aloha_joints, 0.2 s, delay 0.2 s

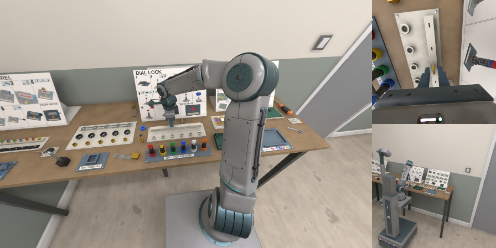R joints 18 27 51 105 -26 58 -47, 505 167 51, 2 -1 -100, 100 0 2, 20. Torso joints 400. Base. Head -7 46. Camera 3 141 562, 69 -8 -72, -11 -99 0
[0.318, 0.479, 0.884, 1.840, -0.449, 1.020, -0.823, 0.18, 0.400, 0.000, 0.000, 0.000, -0.115, 0.808]

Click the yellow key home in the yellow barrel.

[0.318, 0.478, 0.884, 1.839, -0.449, 1.020, -0.823, 0.00, 0.400, 0.000, 0.000, 0.000, -0.114, 0.808]
